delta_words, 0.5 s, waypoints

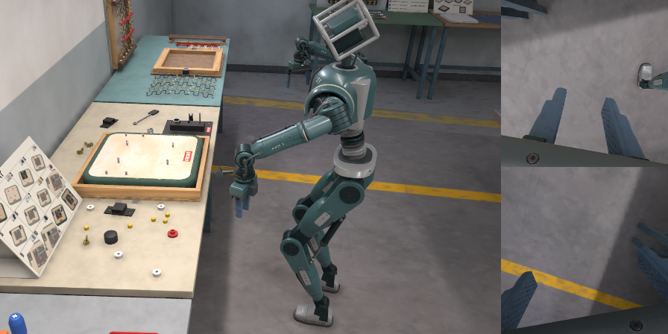R 280 844 2341, 0 100 -1, -88 -1 -47, 110. L 12 918 1304, 0 100 1, 43 -1 90, 40. Base. Camera 1030, 2 50 87, 100 -4 0

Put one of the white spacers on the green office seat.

R right 1 away 3 tipaway 0 L left 1 down 55 near 135 cw 6
